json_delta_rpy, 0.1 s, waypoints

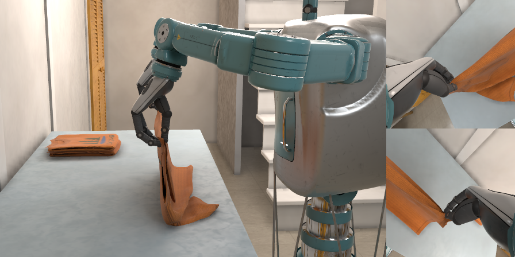R 472 -202 987, -34 -1 -94, 94 0 -34, 0, tips 14 44 122, 22 54 125, 2 54 124. L 471 224 987, -34 0 -94, -94 -1 34, 0, tips 16 -43 123, 20 -58 125, 4 -57 124. Base. Camera 490 1287 1247, -8 -97 -22, -100 8 1

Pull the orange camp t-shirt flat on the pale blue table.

{"right": {"position": {"x": 27.0, "y": 0.0, "z": -19.0}, "rotation": {"roll": 0.0, "pitch": -0.2, "yaw": 0.0}, "thumb": {"thumb_x": 7.1, "thumb_y": 34.8, "thumb_z": -21.1}, "index": {"index_x": -2.9, "index_y": -24.4, "index_z": -13.5}, "middle": {"middle_x": 2.5, "middle_y": -11.8, "middle_z": -6.1}}, "left": {"position": {"x": 26.8, "y": 0.4, "z": -18.7}, "rotation": {"roll": 0.0, "pitch": 0.0, "yaw": 0.1}, "thumb": {"thumb_x": 4.9, "thumb_y": -35.7, "thumb_z": -21.6}, "index": {"index_x": -0.5, "index_y": 25.3, "index_z": -12.3}, "middle": {"middle_x": 0.9, "middle_y": 10.6, "middle_z": -5.2}}, "base": {"forward": 0.3, "left": -0.4, "turn_left": 0.0}}
